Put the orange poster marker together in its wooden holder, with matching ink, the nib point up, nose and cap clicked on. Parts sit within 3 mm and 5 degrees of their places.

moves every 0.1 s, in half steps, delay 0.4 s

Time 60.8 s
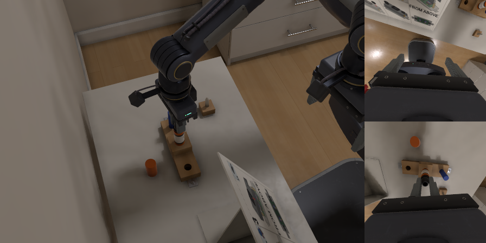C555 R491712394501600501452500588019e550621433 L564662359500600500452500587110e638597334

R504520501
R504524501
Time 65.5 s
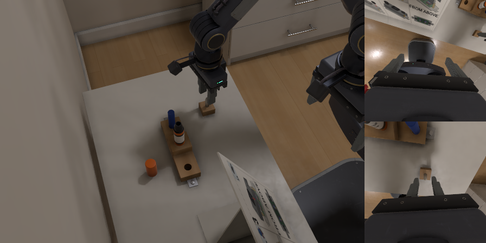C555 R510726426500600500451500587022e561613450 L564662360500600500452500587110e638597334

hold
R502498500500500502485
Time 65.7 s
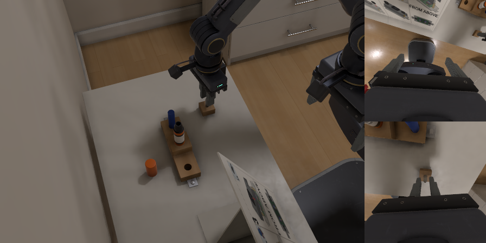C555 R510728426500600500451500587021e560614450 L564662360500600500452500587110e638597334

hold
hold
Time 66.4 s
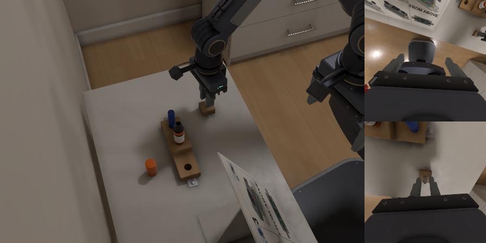C555 R510729426500600500451500587017e560614450 L564662360500600500452500587110e638597334

R502498498500500500497
R502498498500500500497
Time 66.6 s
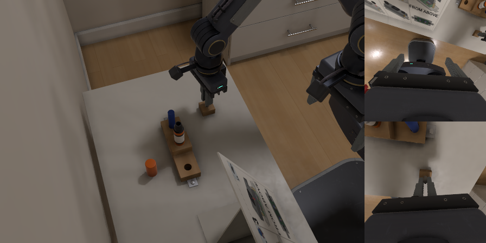C555 R510729426500600500451500587008e560614450 L564662360500600500452500587110e638597334

hold
R502496498
R502484498
R502466498
R499448494
R495436485
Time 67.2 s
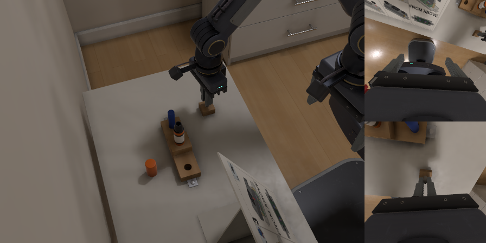C555 R510729426500600500451500587008e560614450 L564662360500600500452500587110e638597334

R481434462
R468436441
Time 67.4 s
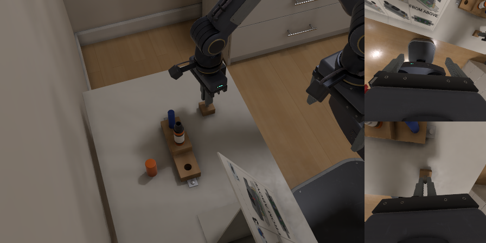C555 R510726426500600500451500587008e561613450 L564662360500600500452500587110e638597334

R460440428
R459440423
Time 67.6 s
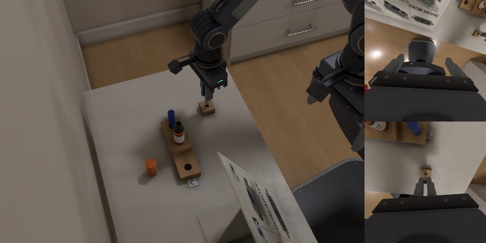C555 R509721425500600500451500587008e563612450 L564662360500600500452500587110e638597334

R459438421e473514469
R459440423
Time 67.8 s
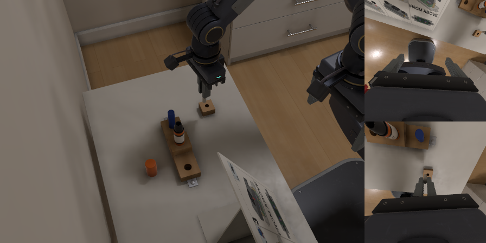C555 R506713419500600500451500587008e564610448 L564662360500600500452500587110e638597334

R464448432
R470458442
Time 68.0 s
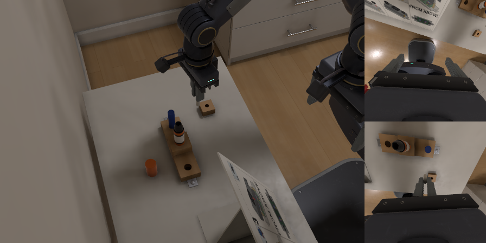C555 R501707411500600500451500587008e562611445 L564662359500600500452500587110e638597334

R481482460
R488502475
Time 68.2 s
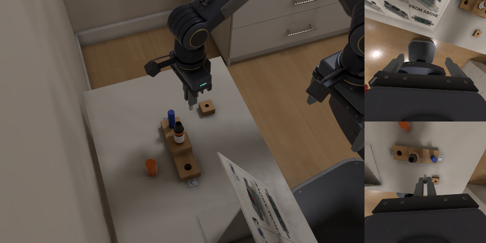C555 R497700403500600500451500587008e559613441 L564662360500600500452500587110e638597334

R496514489
R499512496
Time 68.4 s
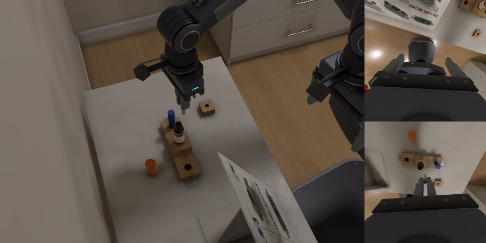C555 R493696397500600500451500587008e557615437 L564662359500600500452500587110e638597334

hold
hold
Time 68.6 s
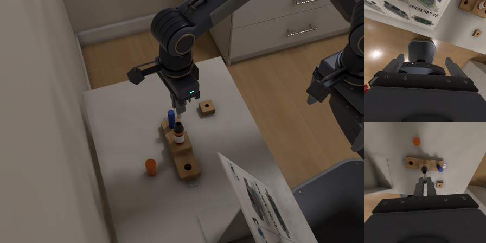C555 R492696394500600500451500587008e555616435 L564662359500600500452500587110e638597334

hold
R502498500
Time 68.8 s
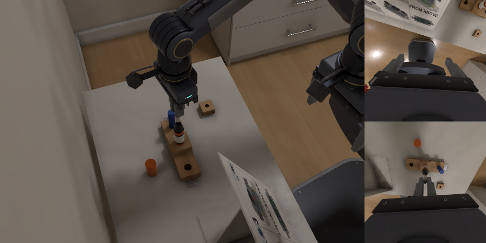C555 R491698393500600500451500587008e554617435 L564662359500600500452500587110e638597334

hold
hold
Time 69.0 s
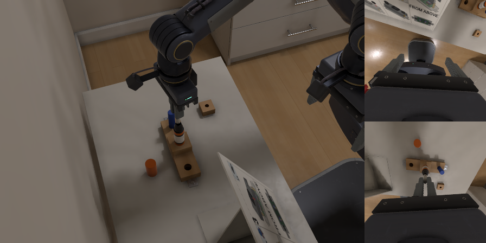C555 R491698393500600500451500587008e554617435 L564662359500600500452500587110e638597334

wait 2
R504502501
R504508501
R504510501
R502512500
R502510500
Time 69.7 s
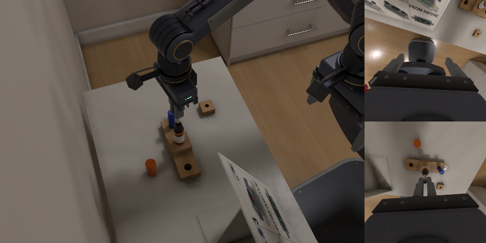C555 R491698393500600500451500587008e554617435 L564662359500600500452500587110e638597334

R502510500
R504510501
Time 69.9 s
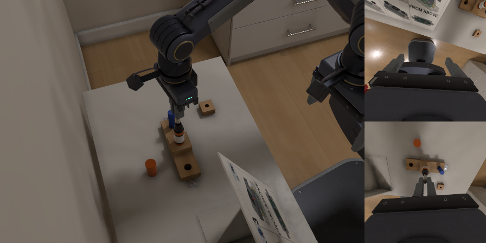C555 R491699394500600500451500587008e554617435 L564662359500600500452500587110e638597334

R502510498
R502510498
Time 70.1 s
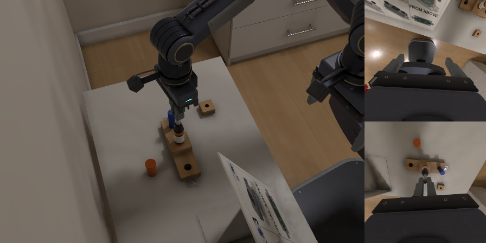C555 R491701394500600500451500587008e554617435 L564662359500600500452500587110e638597334

R502510498
R504510501
